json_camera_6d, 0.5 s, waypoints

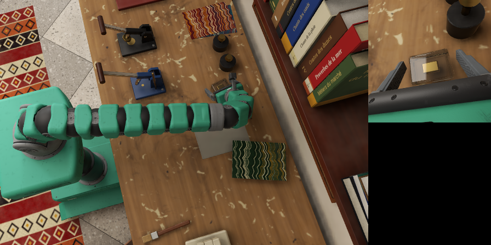R 148 -155 1375, -32 -41 85, 90 -42 13, 104. Camera 1300, 0 -29 -96
{"arm": {"position": [0.148, -0.155, 1.375], "rotation": [-0.303, -0.808, -0.506, 0.897, -0.421, 0.135], "gripper": 0.104}}

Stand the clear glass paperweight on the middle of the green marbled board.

{"arm": {"position": [0.147, -0.156, 1.379], "rotation": [-0.301, -0.809, -0.505, 0.898, -0.419, 0.135], "gripper": 0.064}}
